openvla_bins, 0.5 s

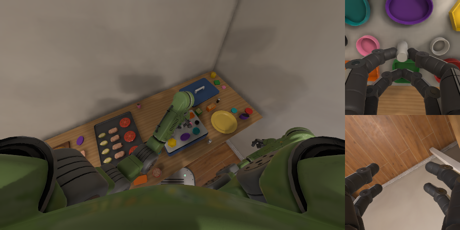R 501 218 668, 0 49 87, 6 -87 49, 67, tips 18 -42 147, 18 41 146, -18 42 146, -18 -42 146. L 52 59 737, 1 50 87, -89 40 -22, 11, tips 18 13 145, 18 -14 146, -18 -5 146, -18 4 146. Base. Head 0 60. Camera 814, 0 -49 -87

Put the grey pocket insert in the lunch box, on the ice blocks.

128 128 128 128 128 128 137 128 128 128 128 128 128 128 128 128 128 128 128 128 142 153 128 128 128 0 128 128 129 128 128 127 128 128 128 128 128 128 128 128 128 128 128
